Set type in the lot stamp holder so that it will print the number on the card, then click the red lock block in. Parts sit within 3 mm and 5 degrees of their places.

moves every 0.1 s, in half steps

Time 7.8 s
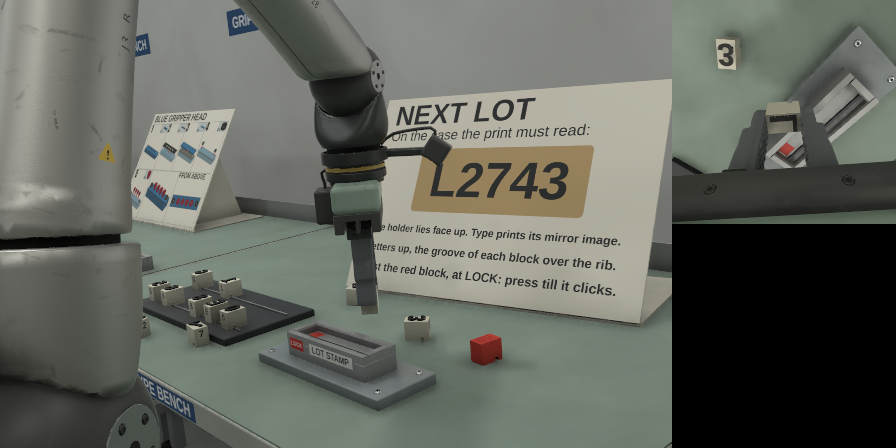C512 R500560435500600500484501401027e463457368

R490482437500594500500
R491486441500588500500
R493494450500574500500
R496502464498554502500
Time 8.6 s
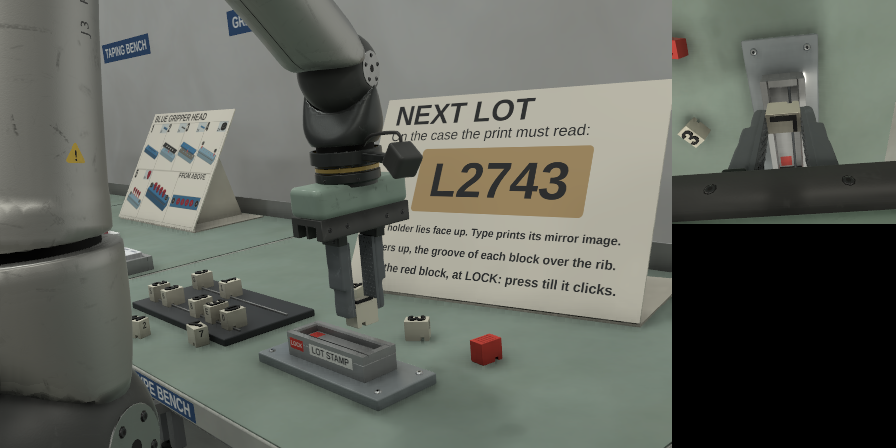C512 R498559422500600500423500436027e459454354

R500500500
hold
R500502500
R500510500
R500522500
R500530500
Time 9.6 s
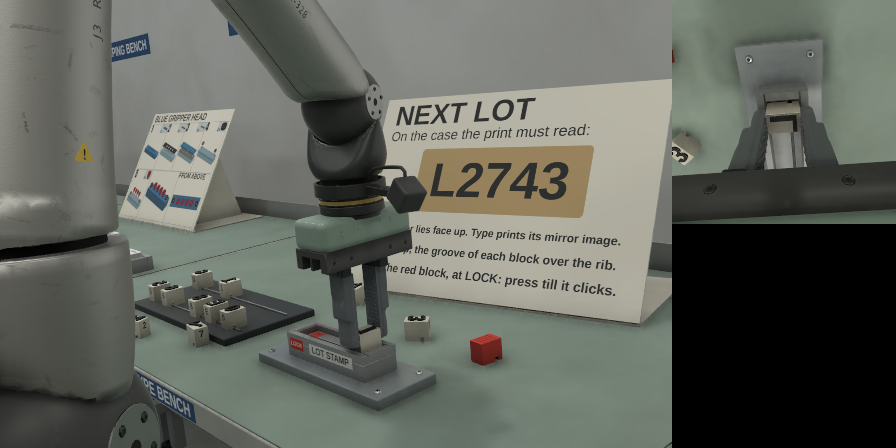C512 R498566421500600500423500436027e461455359

R503502497
R503502497
hold
hold
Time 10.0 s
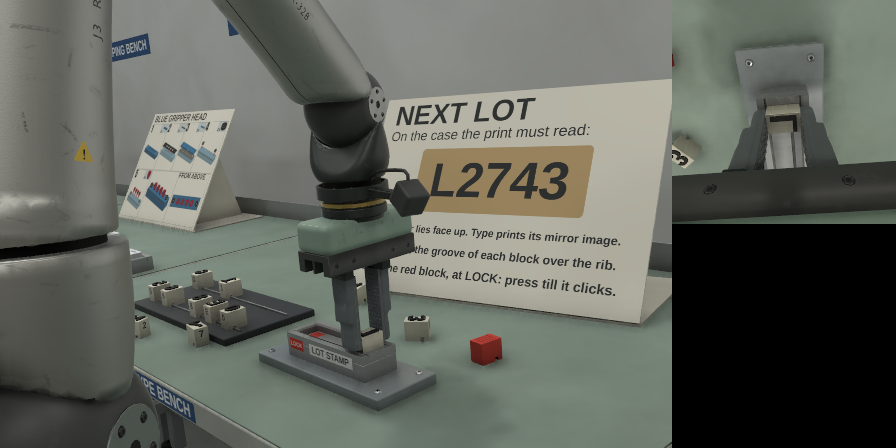C512 R499567421500600500423500436027e461455359

R502502500500500500517
hold
hold
hold
R498494500
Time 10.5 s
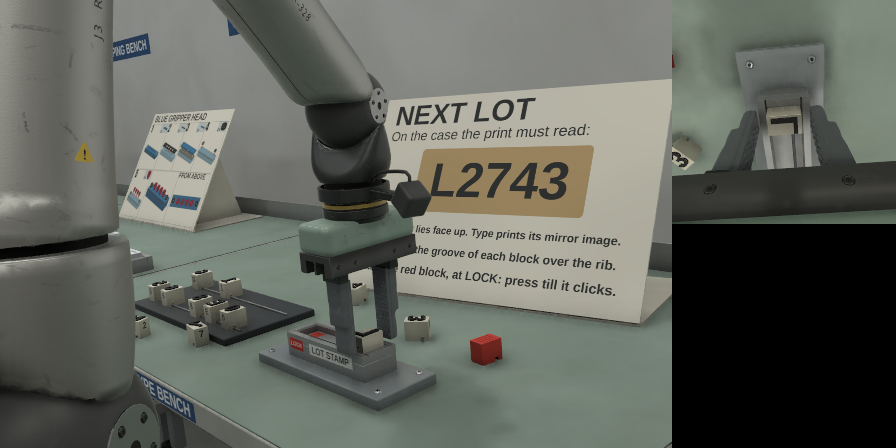C512 R499567421500600500423500436044e461455359

R496486501500498498500
R484476512500488498500
R467470526500474500500
R444472541500458500503
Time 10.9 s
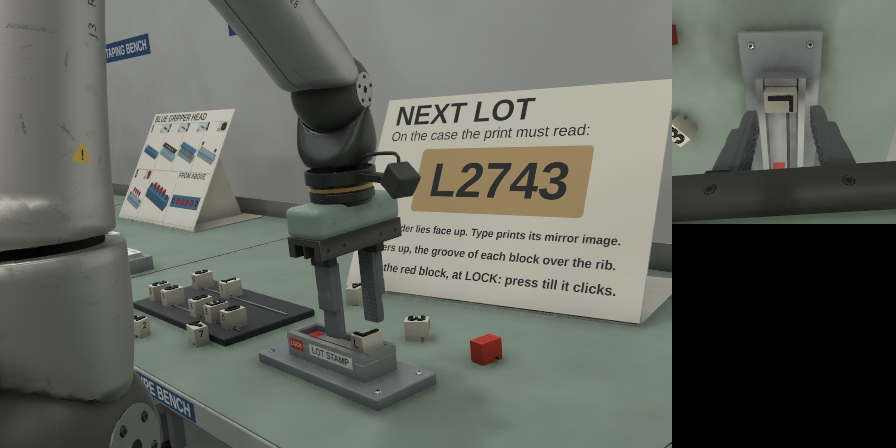C512 R497563423500600500428501431044e459454357

R420480557498442500500
R406488568498432500500
R401494571500428500500
R401498571500428502500
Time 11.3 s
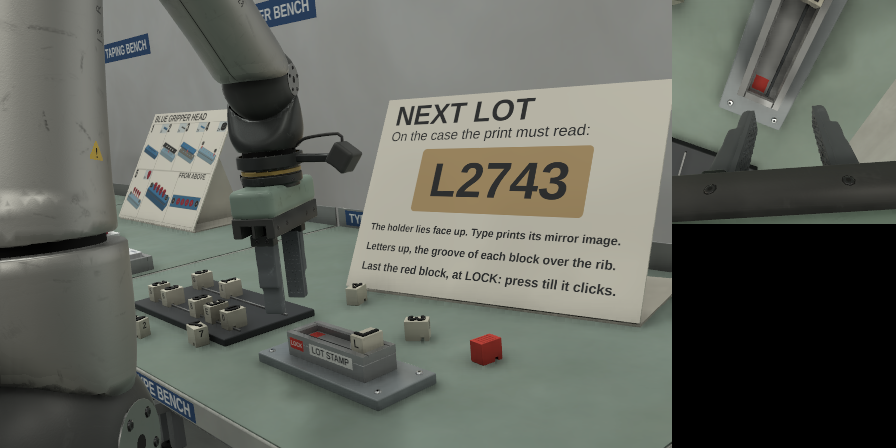C512 R476559437501600500472500404047e457455362

R401500571500428502500
R399504573500428502500
R399504571500426500500
R403508571500428500500
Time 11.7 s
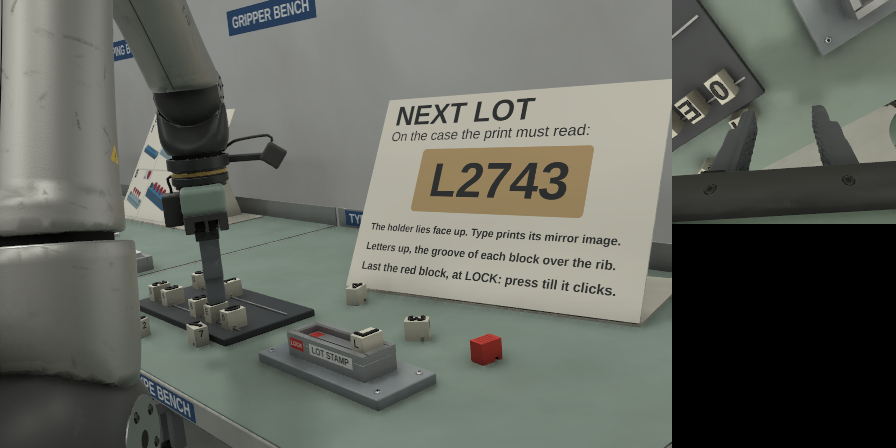C512 R454560453500600499527499404047e455458374

R403510571500430502500e477526564
R406512568500432502500
R411514563502436500500
R426518555502446500500
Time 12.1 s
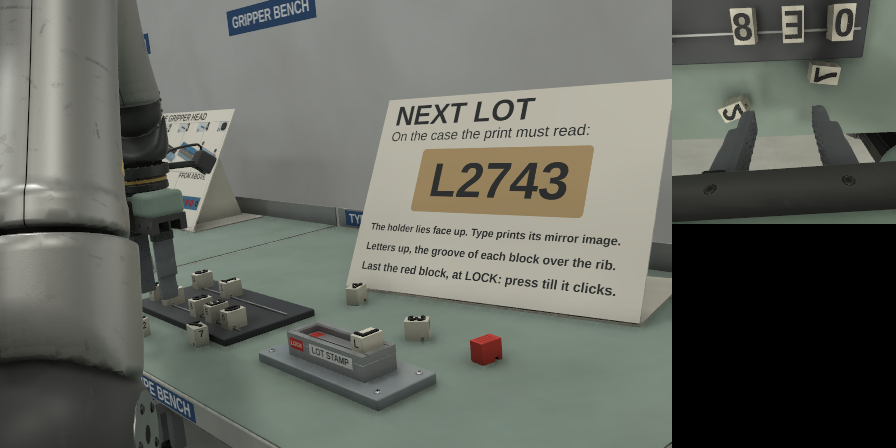C512 R434562468501600500572499430047e450465388

R442520542500458502500
R463518527500472502500
R483512514502486500500
R493508506
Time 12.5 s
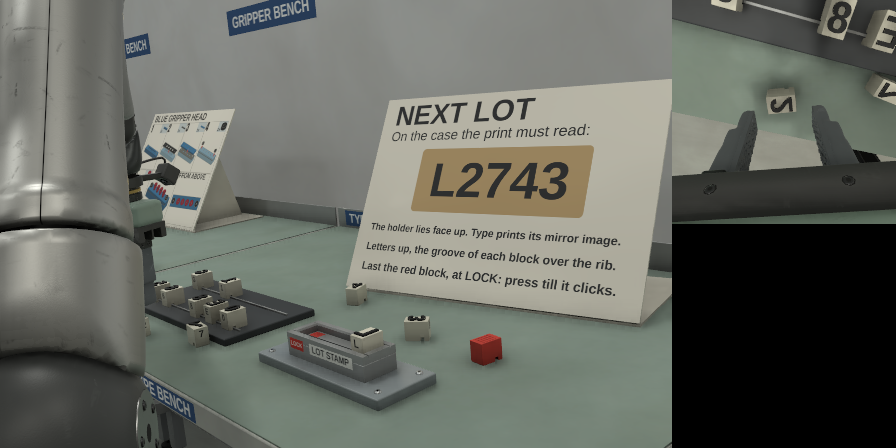C512 R424566475500600500586500449047e448470396

hold
R500500500500500502500
hold
R500500500500500500500
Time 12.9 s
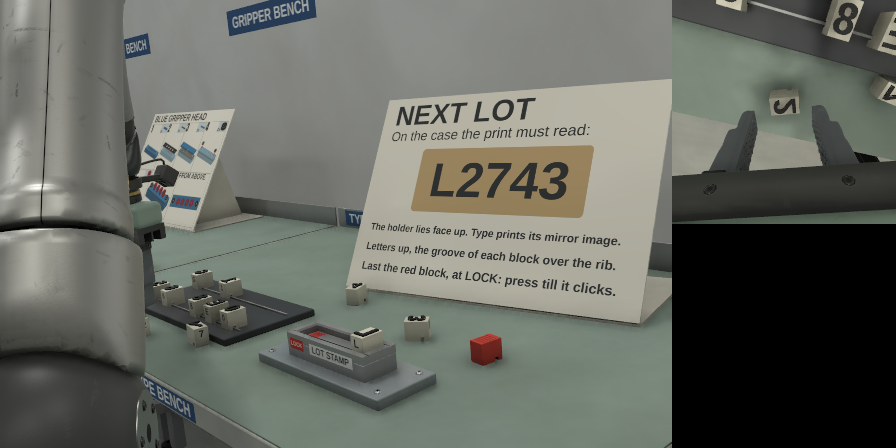C512 R424566475500600500586500449047e448470396

R500506498
R502514498
R502524500
R500532502
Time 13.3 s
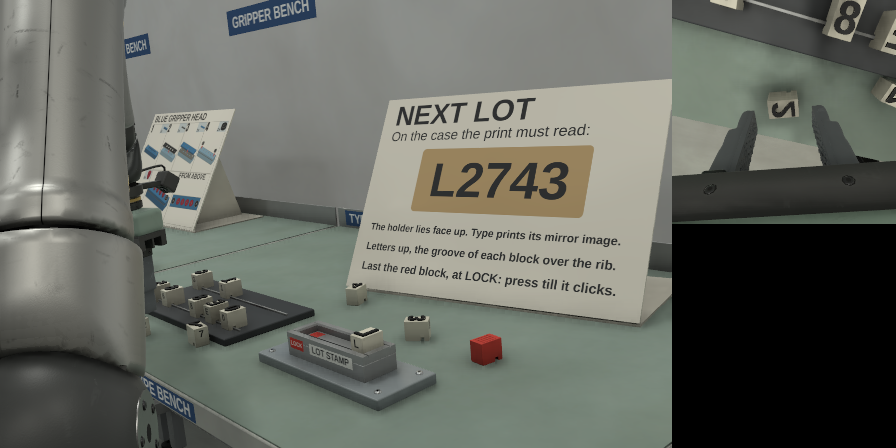C512 R424569475500600500586500449047e448470397

R500532500
R500522498
R500510500
hold
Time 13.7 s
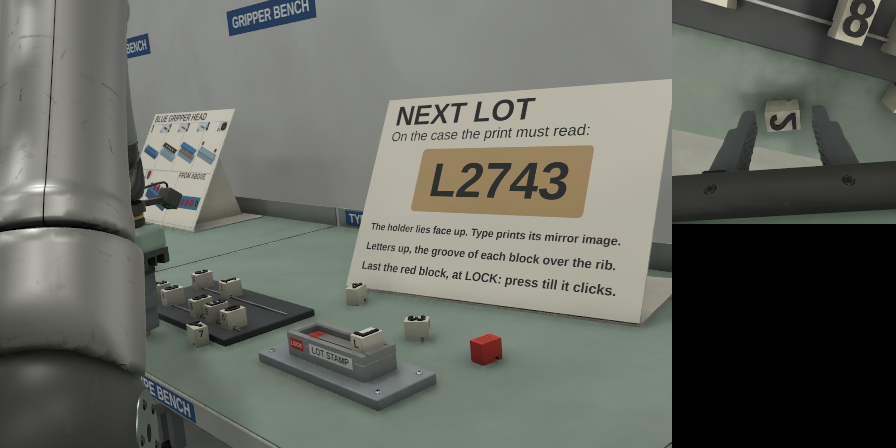C512 R424574475500600500586500449047e448472399

R500500500
R500500500500498500460
R500500500500498500460
R500500500500500500471
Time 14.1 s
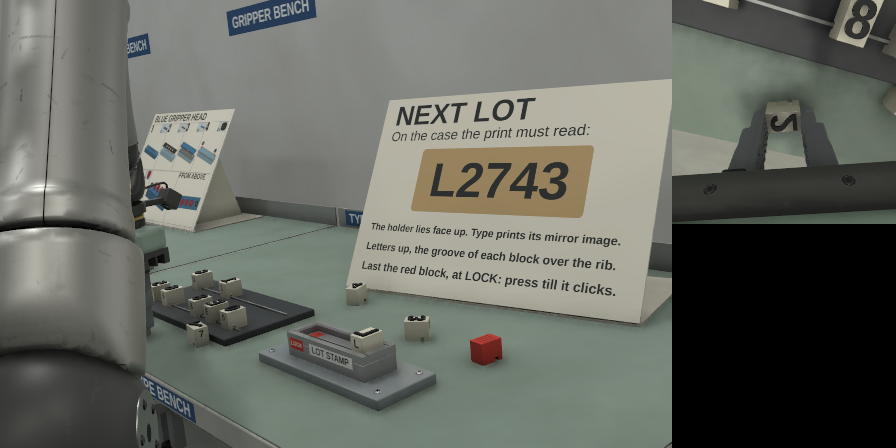C512 R424574475500600500587500450027e448472399

hold
hold
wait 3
R502490500500502500500
R505480497500504500500
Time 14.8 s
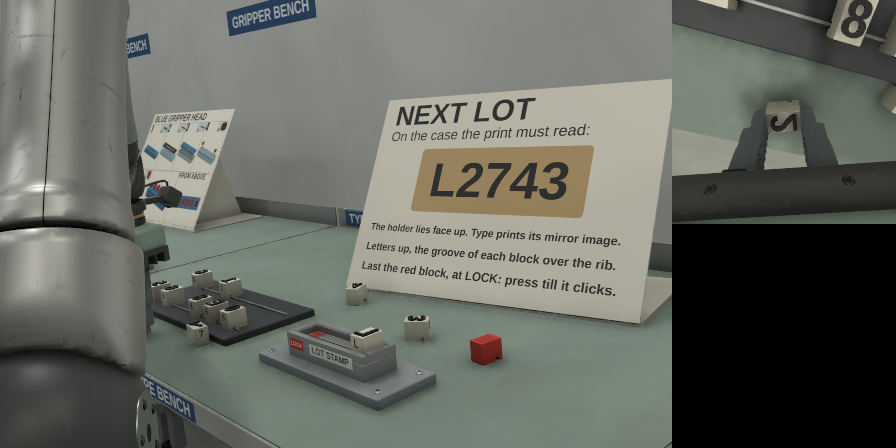C512 R425573475500600500586500449027e448471399

R521470485500516500500
R541464471500530500500
R564462455500548500500
R582466445498564500500
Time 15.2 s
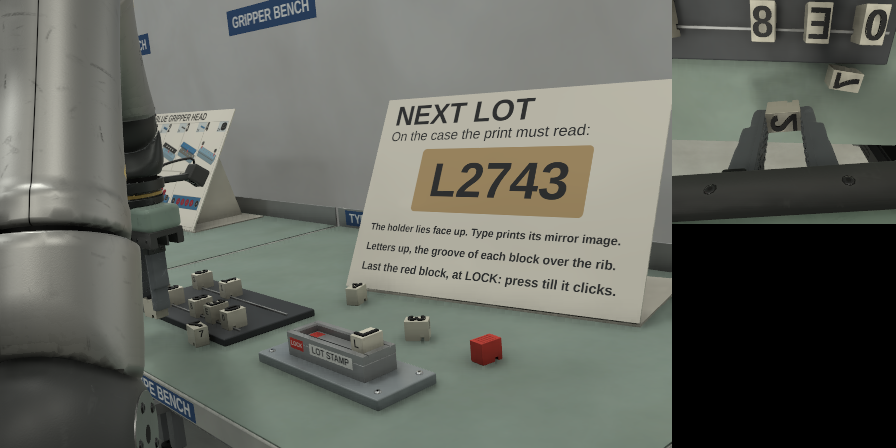C512 R433566469500600501572500431027e450466390

R591472437498570500500
R594476434500572500500
R596478434500574500500
R596480434498574498500
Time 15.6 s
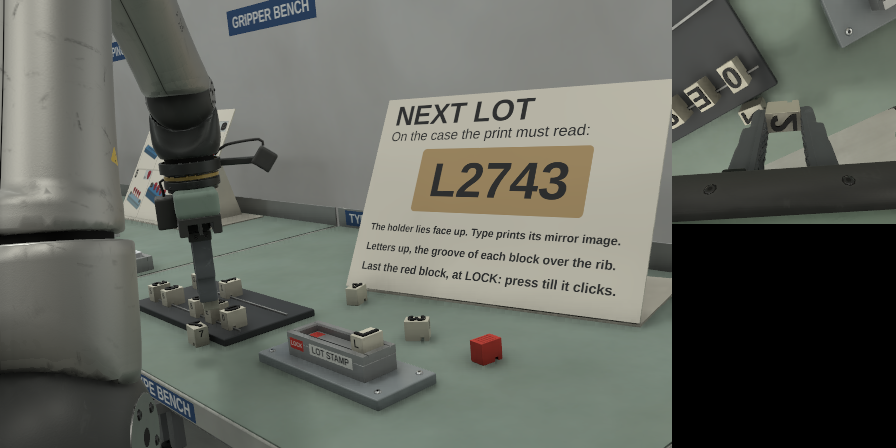C512 R454561454500600501525501403027e454459375

R596484434498574498500
R596486434500574500500
R596488434500572500500
R592492435498572498500
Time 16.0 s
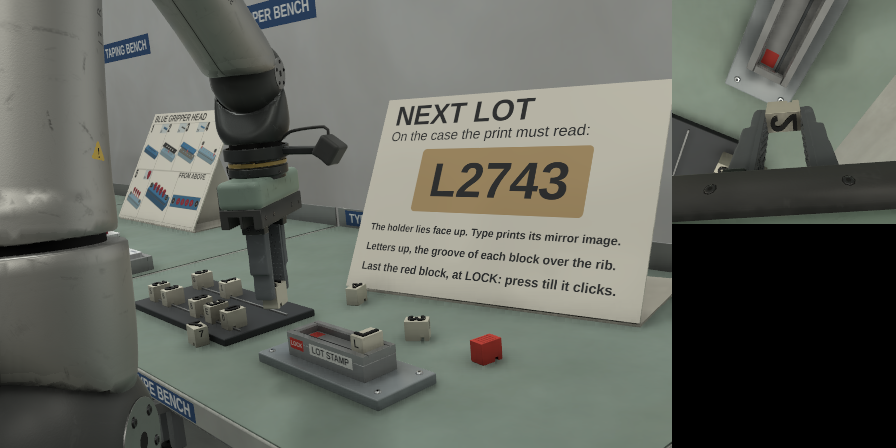C512 R475557440500600501469500405027e457455362

R589496439498568498500
R582498443500562500500
R564502455500550500500
R546508469500536498500
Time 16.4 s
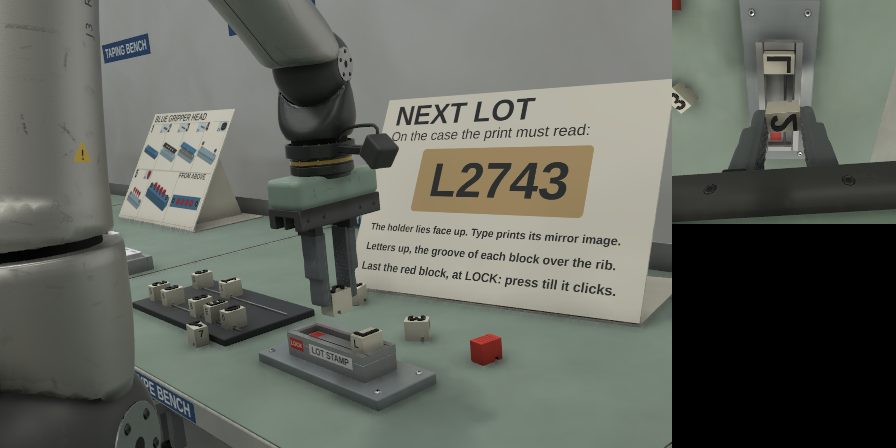C512 R493557427500600500427500431027e459454356

R527510484500520498500
R510508492
R502504498
R500502500500500500500
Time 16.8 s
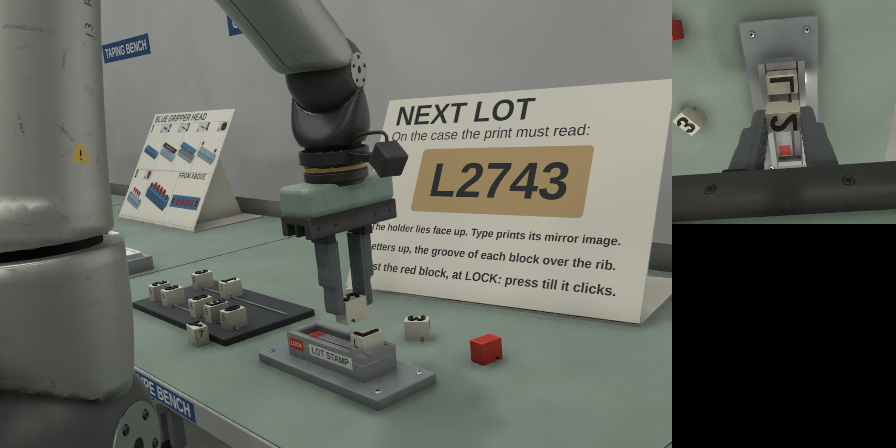C512 R496559425500600500423500436027e459454356

hold
hold
R498510502
R498522502
R498530500
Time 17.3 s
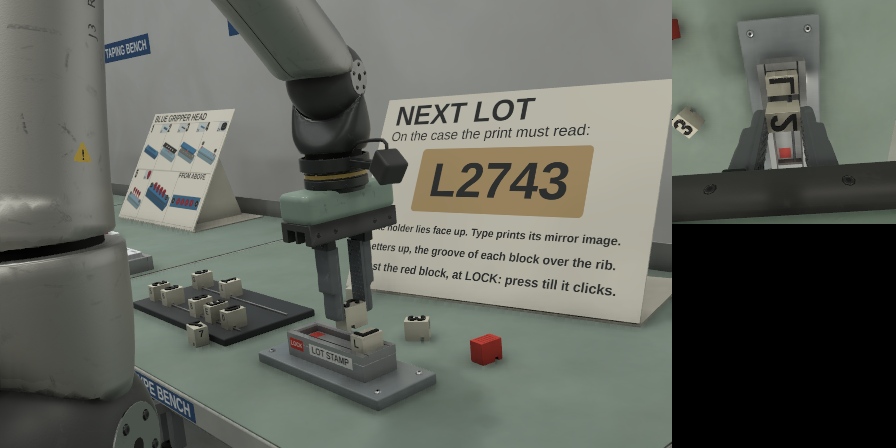C512 R495561425500600500423500436027e459454358

R500530498
R502524498
R502516498
R503508497
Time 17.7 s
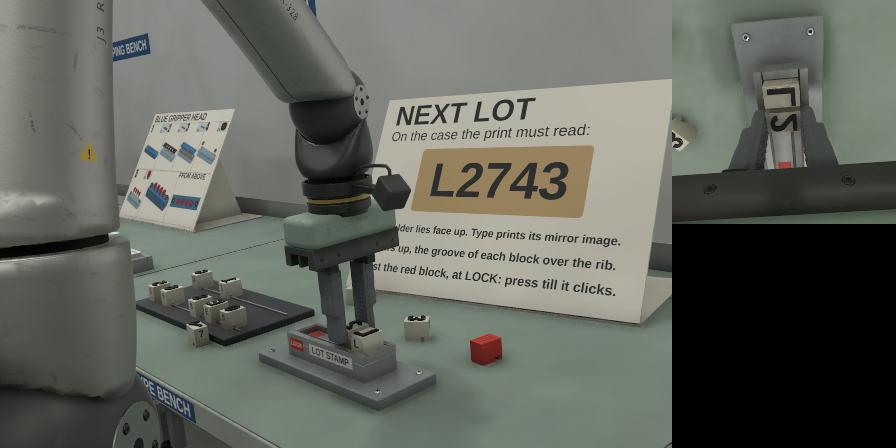C512 R496567425500600500423500436027e460455360

R503504497
hold
hold
hold
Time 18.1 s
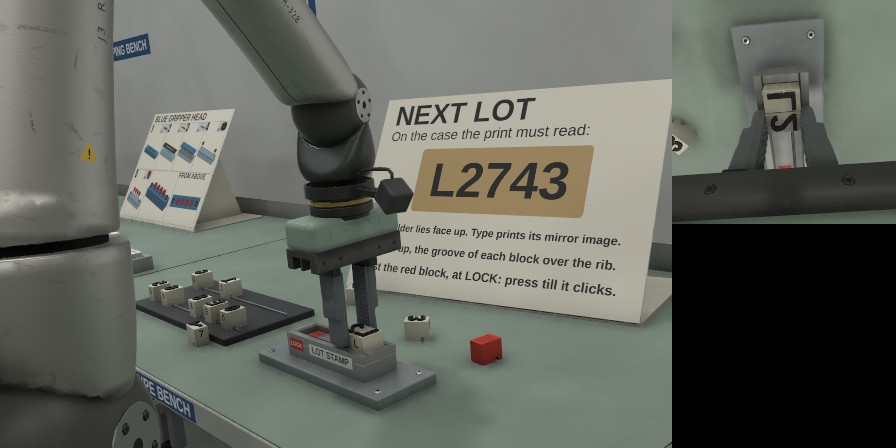C512 R496567425500600500423500436027e460455360

R502502500498500500517
hold
R500500500500500500500
hold
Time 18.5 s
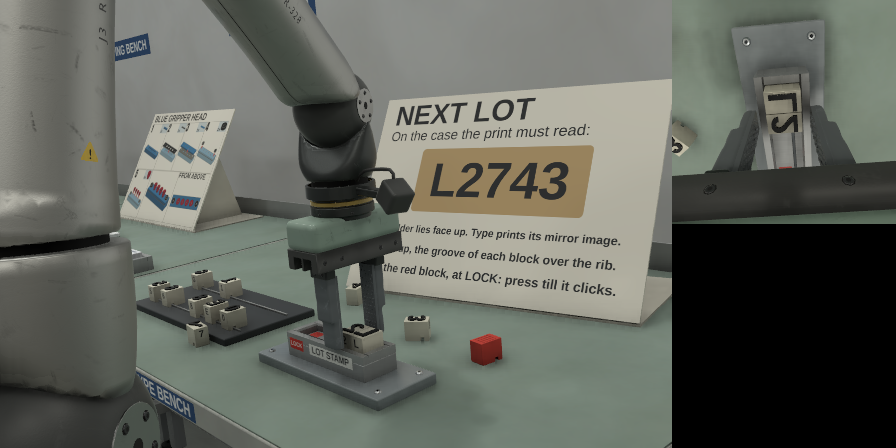C512 R496567424500600500423500436044e461455361

R498494500
R498488500500498500500
R488478509500490500500
R470472523500476500500
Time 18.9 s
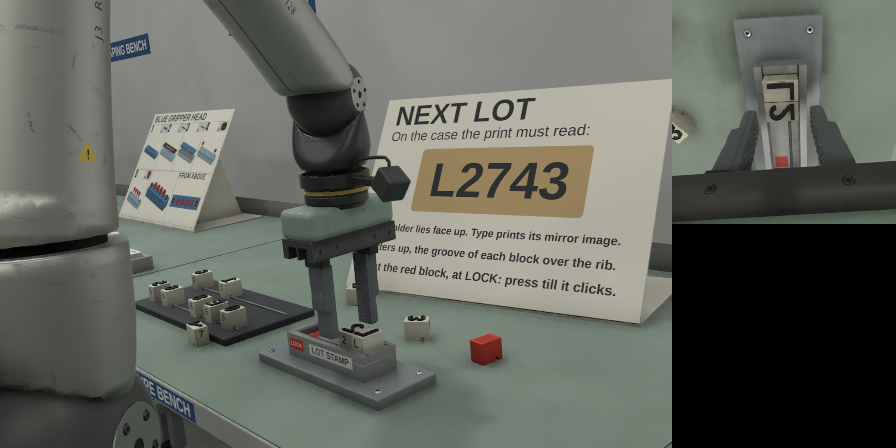C512 R494564426500600500427500432044e460455359

R447474540500456500503
R428484555500440500500
R414494566500428500500
R409498571500424500500
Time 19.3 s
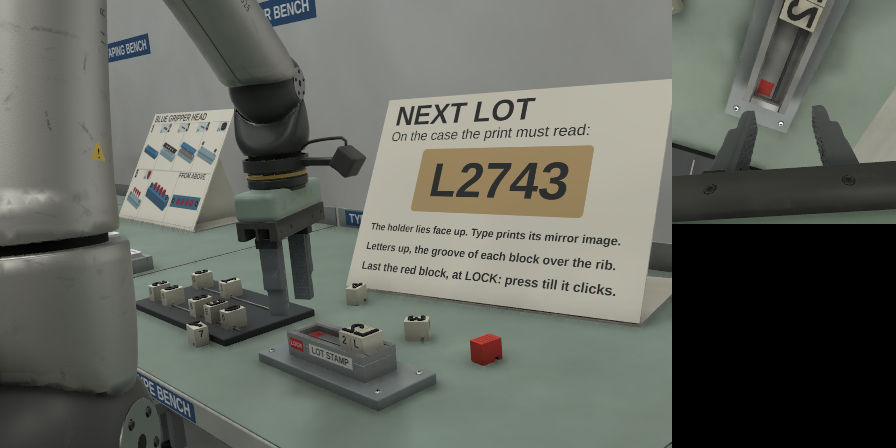C512 R478561438500600500467500406047e458455362

R407502572500422500500
R407506570500422502500
R408510567500426502500
R414514566500430502500
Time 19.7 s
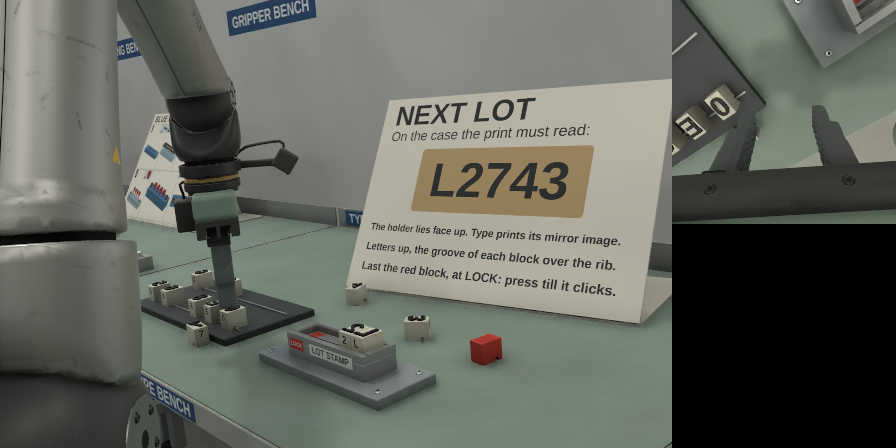C512 R460562452500600499518499402047e456458374

R427518557502440500500
R448518542502454500500
R466516524500472502500
R484512512500486502500
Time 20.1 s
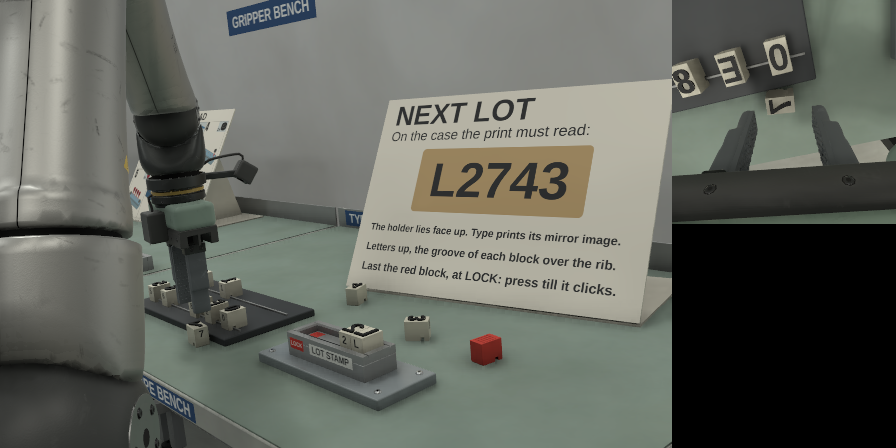C512 R447565462500600500551500414047e454462383

R495508505
hold
hold
hold
R502510498
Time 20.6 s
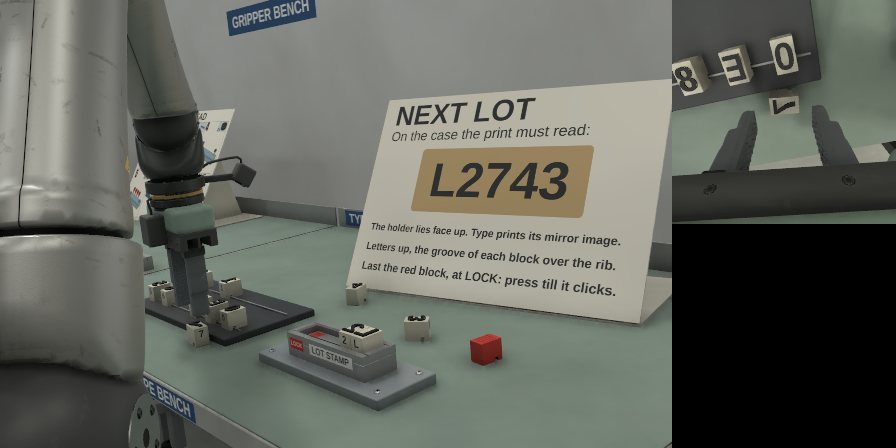C512 R447566462500600500553500415047e454463384

R502522498
R502530500
R500534500
R500526500
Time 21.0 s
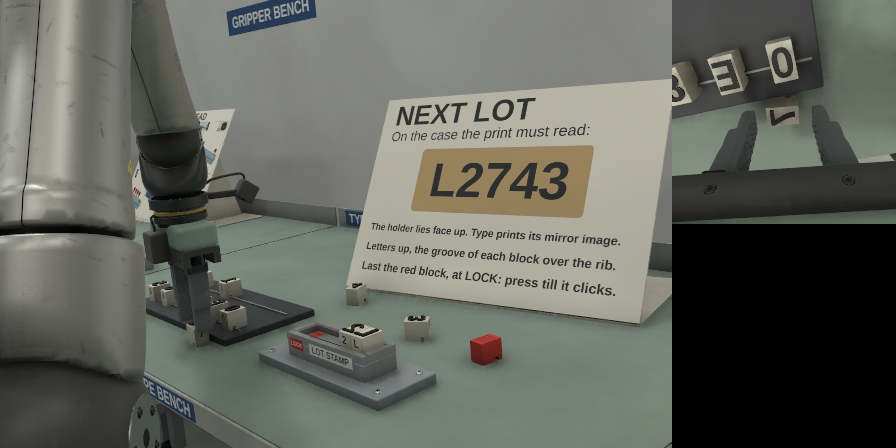C512 R447572462500600500553500415047e454464387

R500514500
R500506500500498500500
hold
hold
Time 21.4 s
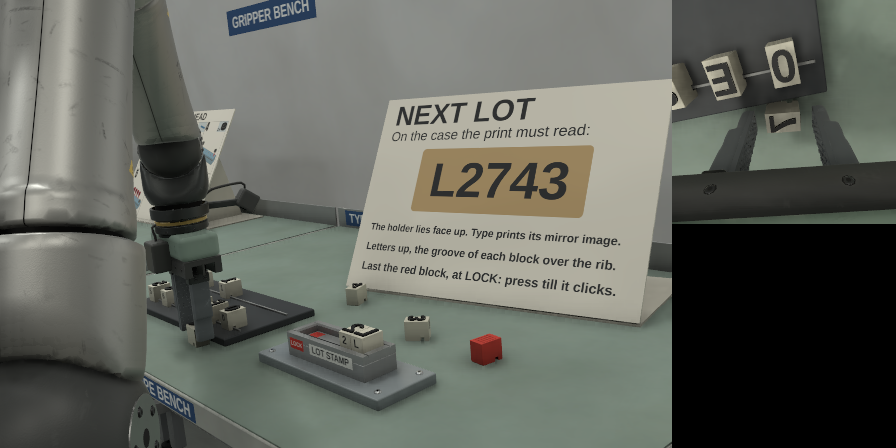C512 R447574462500600500554500416047e454464388

R500500500500500500460
R500500500500500500460
R500500500500500500460
hold
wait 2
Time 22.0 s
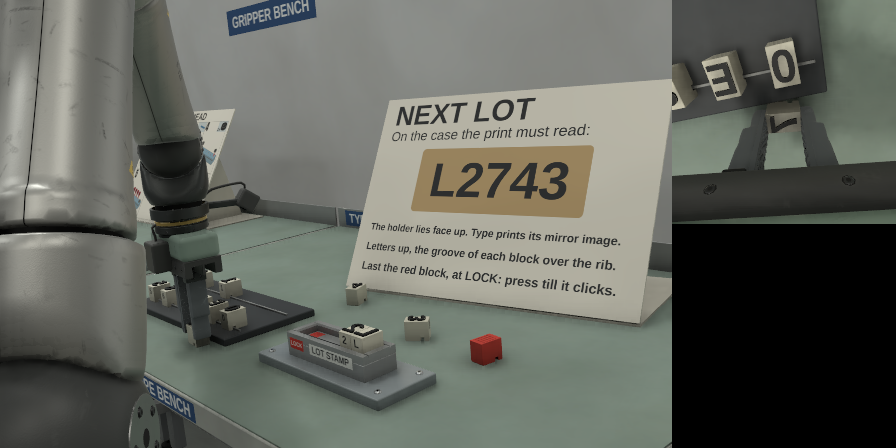C512 R447574462500600500554500416027e454464388

R500490500
R500478498500502500500
R505460495500506500500
R514448491500512500500
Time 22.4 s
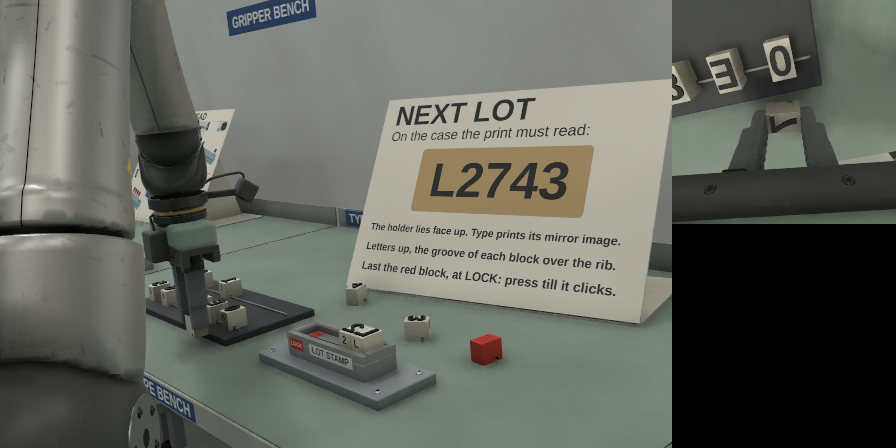C512 R447570462500600500552500415027e454463385

R536450476500530500500
R556458459500550500500
R576466444500570500500
R592474435500584500500
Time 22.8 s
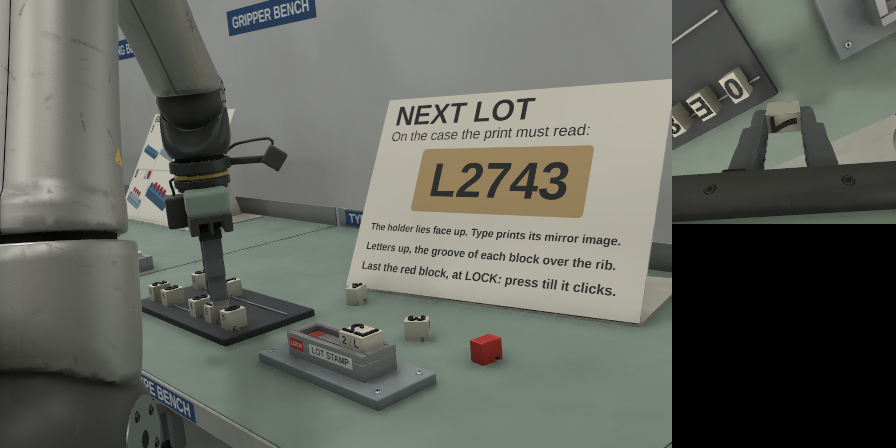C512 R459560453500600501518501402027e456458373

R599482429498588500500
R597486427498588500500
R593492430498586498500
R588496435500580498500
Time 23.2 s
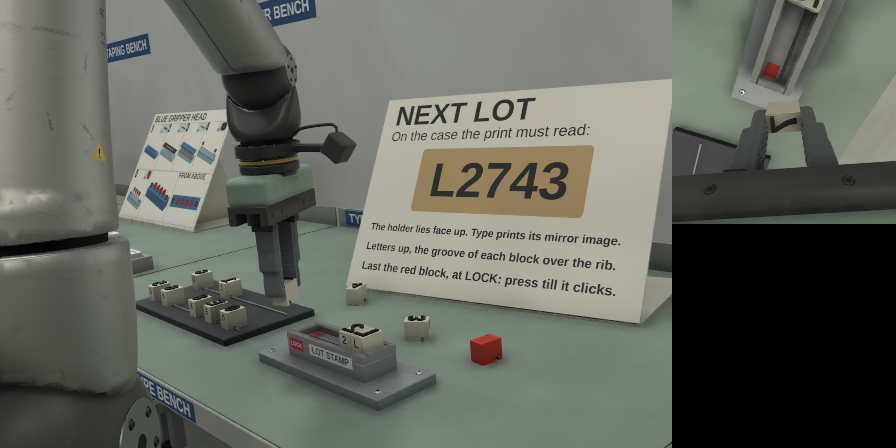C512 R480557438500600500453500412027e458455361

R573504449500564498500
R553508462500546500500
R530510479498526500500
R512508491500510498500
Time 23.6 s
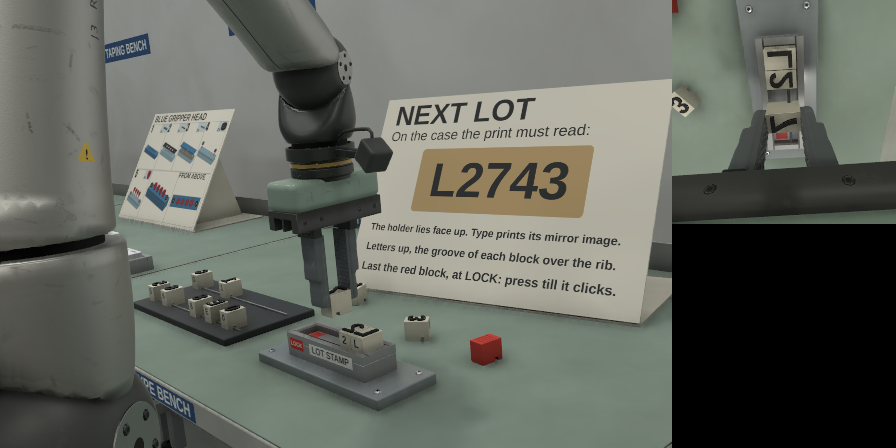C512 R492558429500600500425500434027e459454358

R502506500500502498500
hold
hold
hold
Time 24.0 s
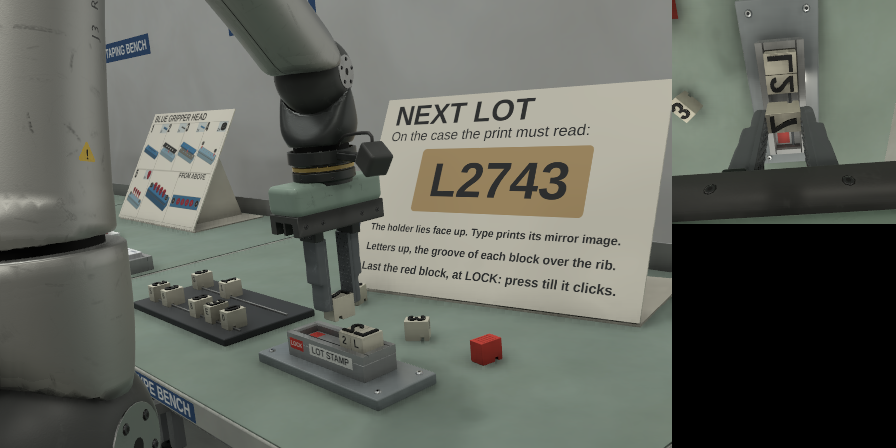C512 R492559429500600500423500436027e459454358

R500510500
R500522498
R502530498
R502530500
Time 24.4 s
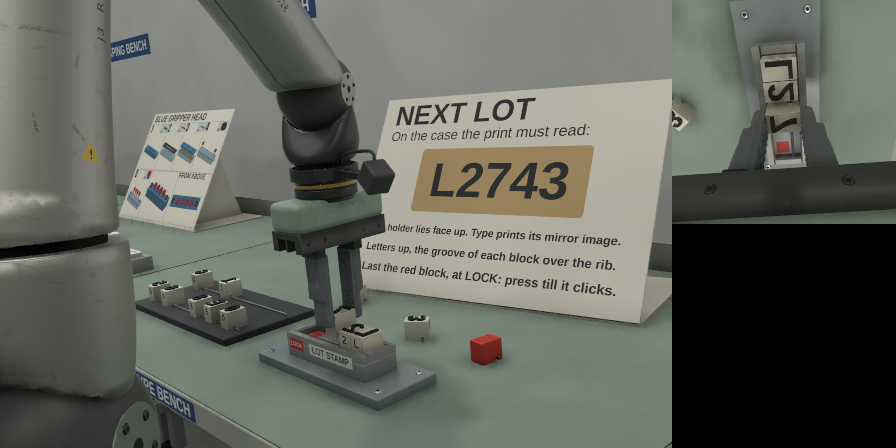C512 R493564428500600500423500436027e460455360

R502524500
R501516496
R503508495
R503504497
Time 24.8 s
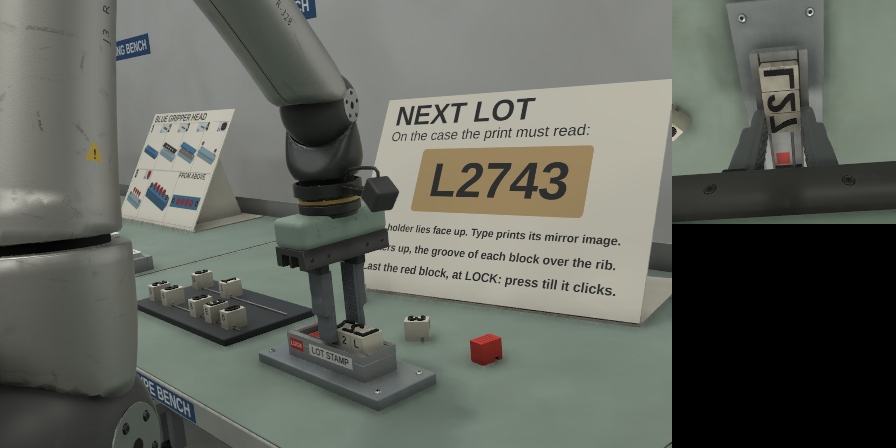C512 R493567428500600500424500436027e460455362

hold
R502500498
hold
hold
R502500498498500500517
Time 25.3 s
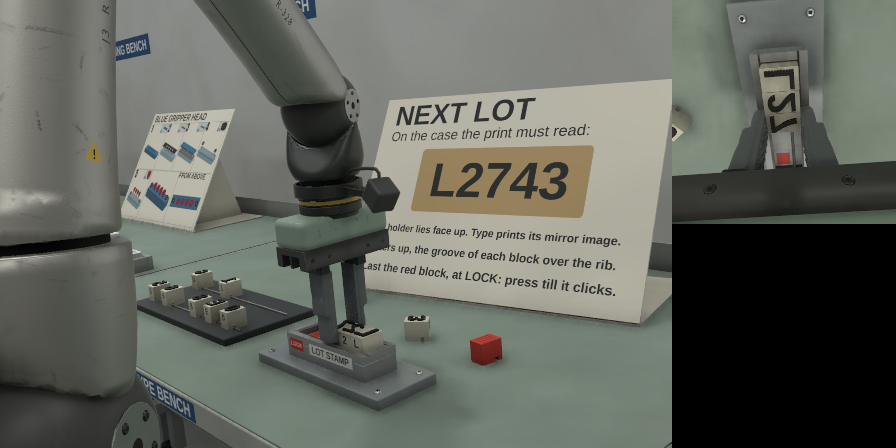C512 R493567428500600500424500436030e460455362

hold
hold
hold
R500496502
R500486500
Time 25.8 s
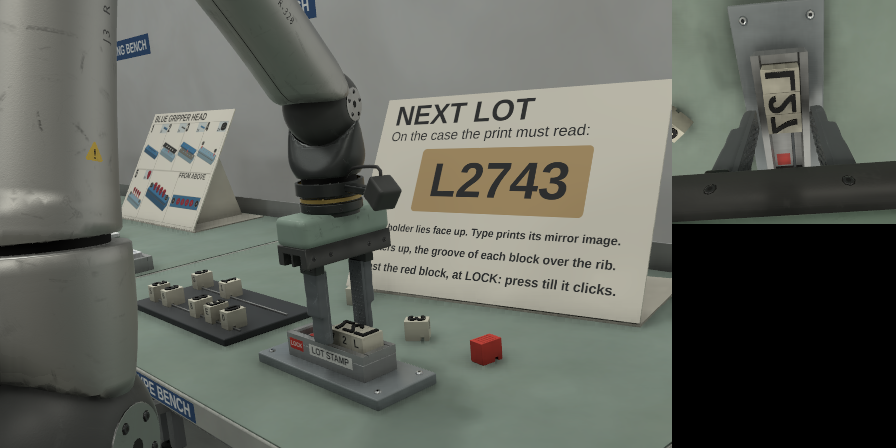C512 R493567428500600499424499436044e461455362

R500474508
R502464526500496500500
R504466554500492500503
R506478583500488500500
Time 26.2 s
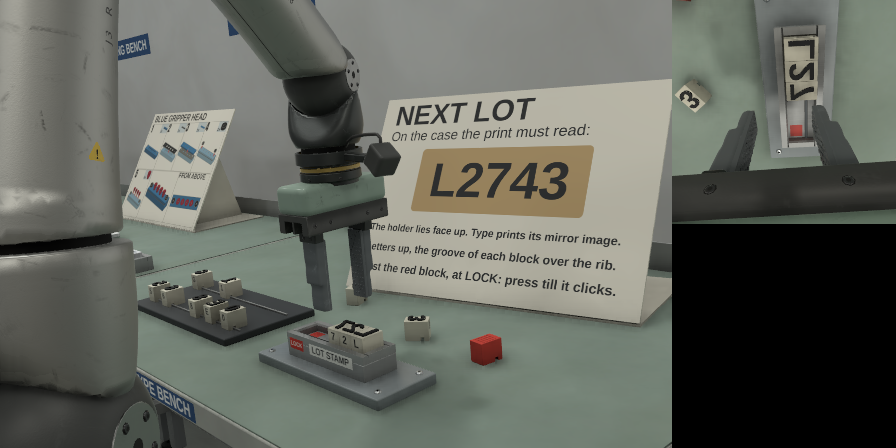C512 R494559436500600500426500433047e461456363

R507492605500484500500e508524584
R507502617500482500500
R508508621502482500500
R510512621502482500500
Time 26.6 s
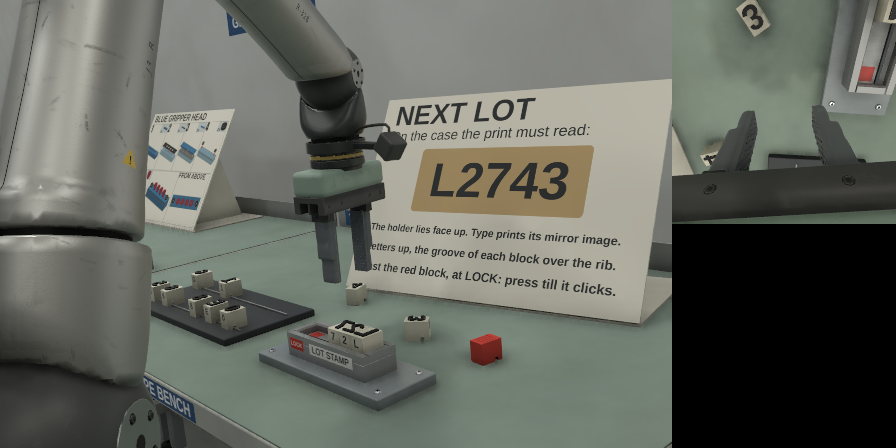C512 R496560462500600499436499423047e463463383

R510514619502482500500
R509518615502484500500
R507520599502486500500
R506522574502488500500
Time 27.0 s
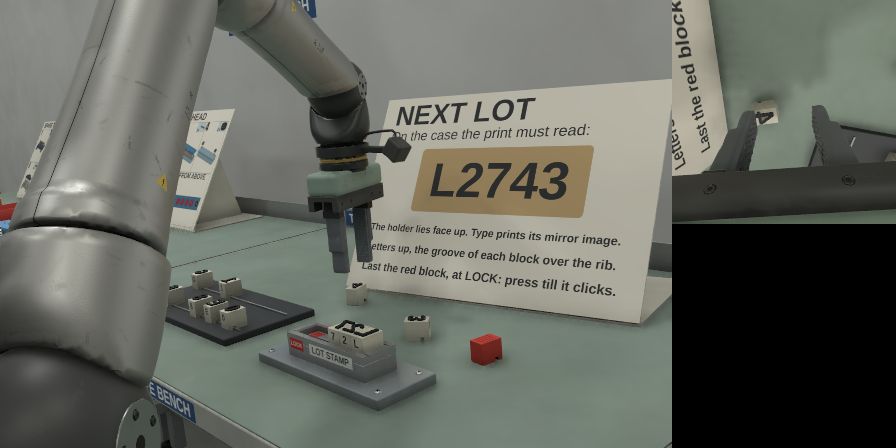C512 R497564485500600500446500416047e467475403

R504520546502492500500
R503516522
R502508508
hold
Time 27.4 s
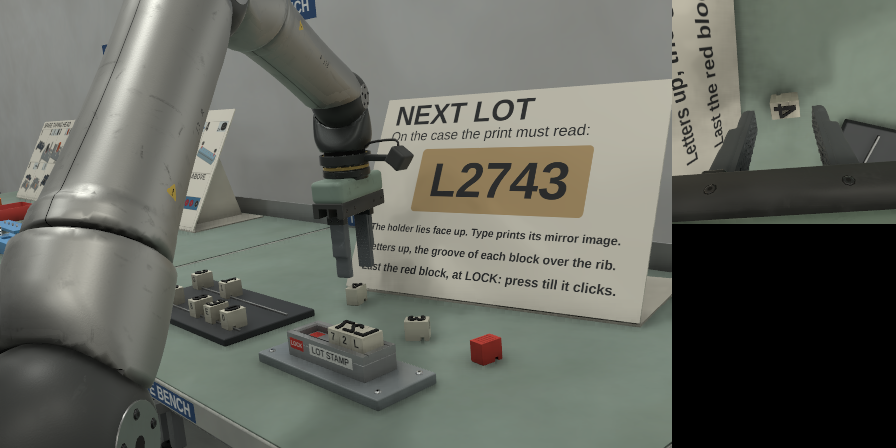C512 R498566489500600500447500415047e469481408

hold
hold
R500510500500498500500
R500522498500496500500
R500532498500496500500
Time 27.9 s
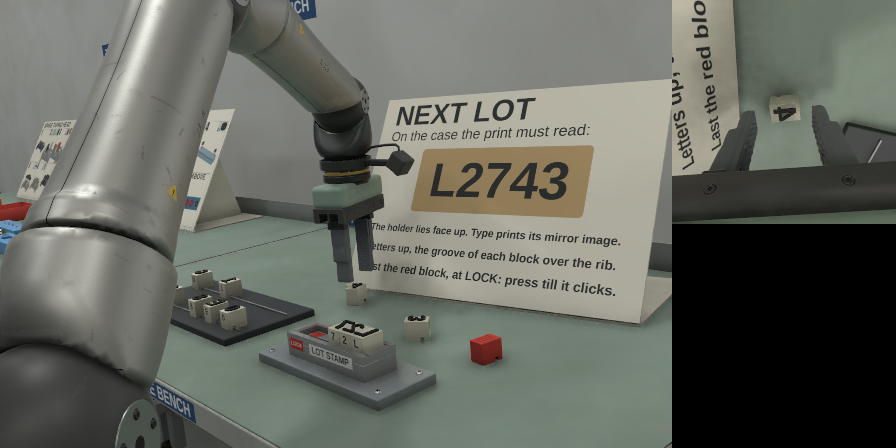C512 R498569489500600500449500414047e469481408

R500532500
R498526500500498500500
R500516500
hold
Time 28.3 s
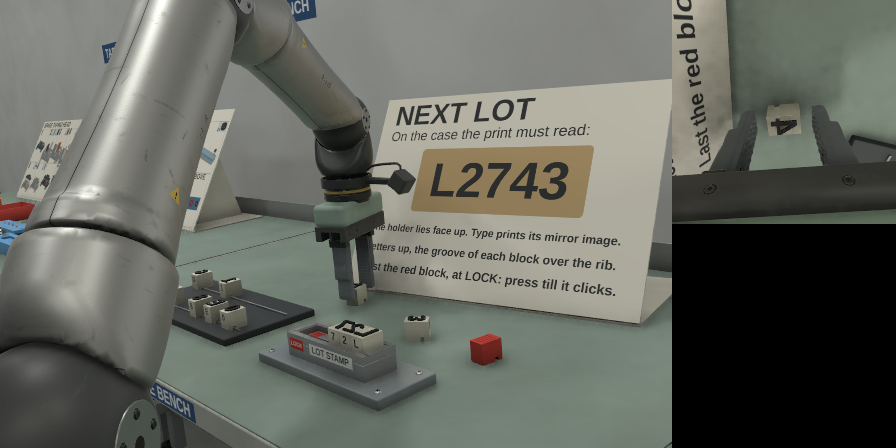C512 R498574489500600500450500413047e469482410

R500502500
R500500500500500500460
R500500500500500500460
R500500500500500500471
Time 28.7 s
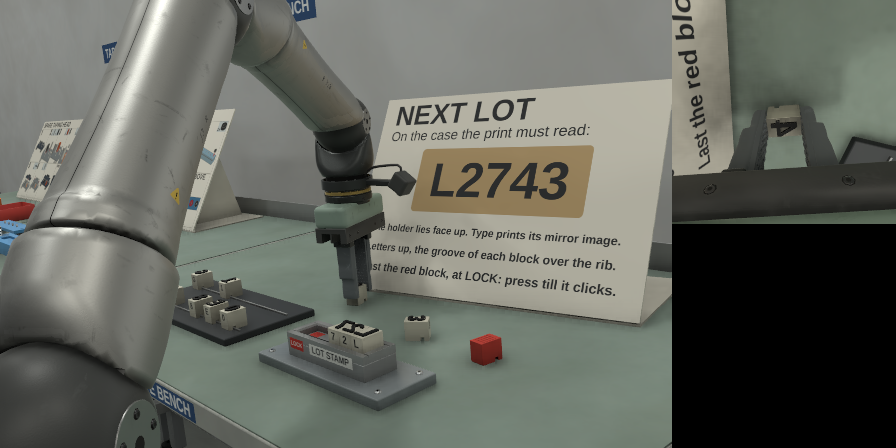C512 R498574489500600500450500413027e469482410

hold
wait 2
R500490498500498500500
R499478494500492500500
R498468480500474500500
